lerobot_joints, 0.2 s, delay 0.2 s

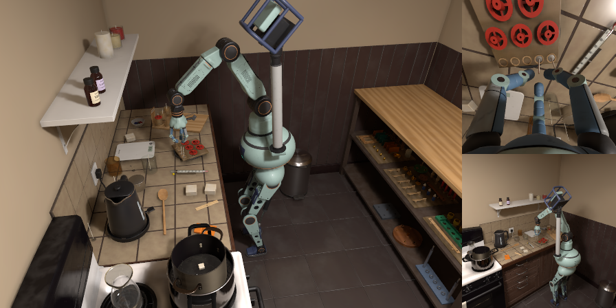R joints -15 20 107 -2 49 -61, 448 123 1040, 0 0 -100, 22 98 0, 19, tips 0 -17 147, 15 9 147, -16 9 147. Torso joints 315. Base. Camera 328 1704 2034, -8 -81 -57, -99 11 -2
{"j1.pos": -15.5, "j2.pos": 19.5, "j3.pos": 107.1, "j4.pos": -1.9, "j5.pos": 48.7, "j6.pos": -60.7, "grip.pos": 13, "thumb_x.pos": 0.0, "thumb_y.pos": -17.1, "thumb_z.pos": 146.6, "index_x.pos": 15.2, "index_y.pos": 8.9, "index_z.pos": 146.8, "middle_x.pos": -15.5, "middle_y.pos": 8.7, "middle_z.pos": 146.5, "t1.pos": 315.3, "forward.pos": 0.0, "left.pos": 0.0, "turn_left.pos": 0.0}

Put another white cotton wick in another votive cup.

{"j1.pos": -15.4, "j2.pos": 21.1, "j3.pos": 108.3, "j4.pos": -1.9, "j5.pos": 46.0, "j6.pos": -60.7, "grip.pos": 14, "thumb_x.pos": 0.0, "thumb_y.pos": -17.4, "thumb_z.pos": 145.9, "index_x.pos": 15.4, "index_y.pos": 8.9, "index_z.pos": 146.8, "middle_x.pos": -16.0, "middle_y.pos": 9.2, "middle_z.pos": 146.5, "t1.pos": 315.3, "forward.pos": 0.1, "left.pos": 0.0, "turn_left.pos": 0.0}
